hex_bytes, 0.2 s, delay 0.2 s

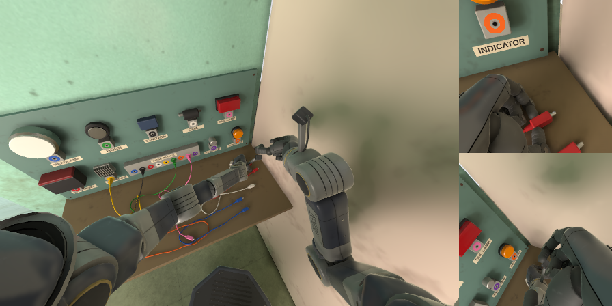R 105 363 344, -63 53 56, 75 23 62, 25, tips 16 20 106, 17 74 108, 7 44 74, -10 40 66, -22 39 60. L 105 760 553, 47 86 22, 38 3 -92, 5, tips 18 -30 107, 19 -57 108, 7 -43 74, -10 -40 66, -22 -39 59. Base. Camera 757, 0 76 65, 100 0 0

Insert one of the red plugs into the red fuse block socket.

800800800800800800BEE800800800800800800800800800800800800800800800800800800800800800FFF8266DF76883C8FD7448008007D88017FF7D98078077DE800800800
